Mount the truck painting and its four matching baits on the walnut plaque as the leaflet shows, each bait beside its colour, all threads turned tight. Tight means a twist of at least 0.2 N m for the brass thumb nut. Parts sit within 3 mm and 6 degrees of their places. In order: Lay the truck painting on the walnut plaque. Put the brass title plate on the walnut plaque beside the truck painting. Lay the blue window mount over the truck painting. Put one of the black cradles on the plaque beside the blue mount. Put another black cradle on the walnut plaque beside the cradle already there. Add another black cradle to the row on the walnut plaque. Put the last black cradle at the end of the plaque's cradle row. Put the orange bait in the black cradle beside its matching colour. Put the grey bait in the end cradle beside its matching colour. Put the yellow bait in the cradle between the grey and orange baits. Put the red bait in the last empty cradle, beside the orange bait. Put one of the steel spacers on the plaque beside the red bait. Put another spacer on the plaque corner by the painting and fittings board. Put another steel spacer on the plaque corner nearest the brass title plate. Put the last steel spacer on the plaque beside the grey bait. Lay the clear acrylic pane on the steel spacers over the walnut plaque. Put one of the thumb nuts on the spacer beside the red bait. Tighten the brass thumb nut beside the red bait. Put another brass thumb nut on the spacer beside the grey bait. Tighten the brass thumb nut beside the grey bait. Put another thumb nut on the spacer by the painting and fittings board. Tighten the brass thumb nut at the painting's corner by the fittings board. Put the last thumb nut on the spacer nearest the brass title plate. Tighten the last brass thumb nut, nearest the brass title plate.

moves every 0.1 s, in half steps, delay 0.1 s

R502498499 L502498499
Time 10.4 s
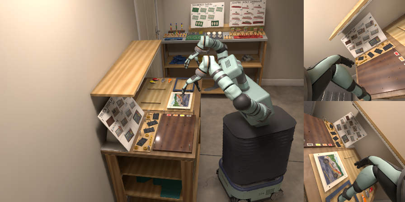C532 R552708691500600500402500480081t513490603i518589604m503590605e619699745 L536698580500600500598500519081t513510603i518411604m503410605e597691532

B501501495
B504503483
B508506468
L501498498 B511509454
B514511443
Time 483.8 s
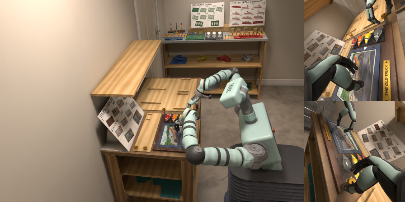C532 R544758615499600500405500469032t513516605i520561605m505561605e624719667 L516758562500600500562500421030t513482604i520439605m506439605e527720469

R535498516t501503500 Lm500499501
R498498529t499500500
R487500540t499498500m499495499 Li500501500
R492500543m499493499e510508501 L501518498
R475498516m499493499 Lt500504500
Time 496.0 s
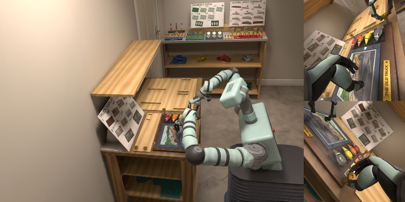C532 R544758618500600500400500502018t510523604i521554606m504555605e624719667 L516758562500600500562500421031t513482604i520439605m505440605e527720469

R500500500500434500500t499498500i499502500m500503500 Lt500500501
R500500500500432500500t500495500i500505500m500505500
R500500500500430500500t502494500i500507500m501505500
R500500500501430498500t502496500i500507499m501503500 Lm500499501
R498498499501432498500t502499500i500506499
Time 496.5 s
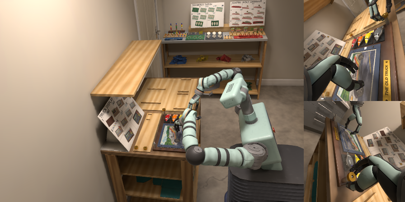C532 R544758618500600501419500442029t510518604i520559605m504561605e626719668 L516758562500600500562500422030t513482605i520439605m506439605e527720469

R499498498500434500500t502501500m501500500
R499498498498458499500i500499500
R499498498500486500500i500498501
Lm500498501
R501498498500500500500
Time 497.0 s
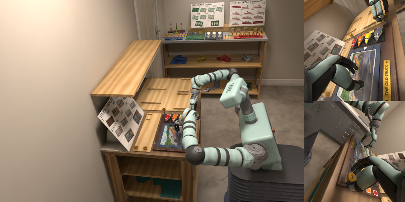C532 R544758618500600500447500415031t512518604i520562605m505561605e621720668 L516758562500600500562500422030t513482605i520439605m506440605e527720469

Ri500499500
hold
Rt500502500i500497500m500498500
R500498500t500504500i500495500m500495500
Rt500504500i500495500
Rt500504500i500494500m500495500
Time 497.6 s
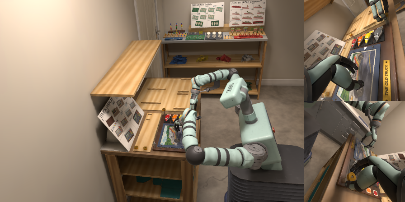C532 R544758618500600500447500415023t513521604i520557605m505557605e621720668 L516758562500600500562500421030t513482605i520439605m505439605e527720469

Rt500504500i500494500m500495500
R498498499500512500500t500504500i500494500m500499500
R498500499500526500500t500503499i499498499m500498499
R500500500502532501500t501514496i498494498m499493497
R500500500502534501500t503523492i498489496m499488495 Lt500501500
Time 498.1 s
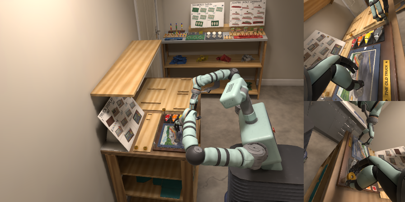C532 R544758618500600501434500425018t512524604i520554606m505555605e624720668 L516758562500600500562500421030t513481605i520439605m505439605e527720469

R498498499500534500500t504525490i498487495m499487494
R498498499500532500500t505525490i497485495m500487495
R498498499500532500500t507525490m500487495
R499498498500534500500i497486495
R500498500500534500500t509525490
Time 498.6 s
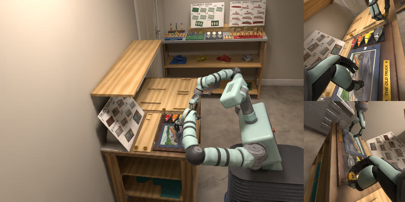C532 R544758618500600500414500450015t508525604i520552605m506554605e627719667 L516758562500600500562500421030t513482604i520439605m505439605e527720469

R500498500500534500500
R499498498500534500500t512525490
R499498498500530500500
R500498500500512500500t515526489
R500498500500492500500m498486493
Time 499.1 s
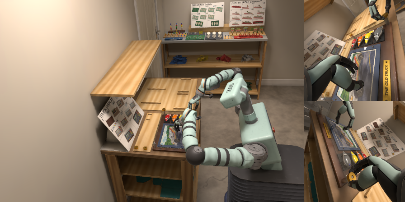C532 R544758618500600500404500472014t505526603i521551605m506554605e627719667 L516758562500600500562500421030t513482604i520439605m505439605e527720469

R500498500501488498500 Lt500500501m500498502
Rt517526489
hold
hold
R500498500500490500500t513522492i497489496m500489495
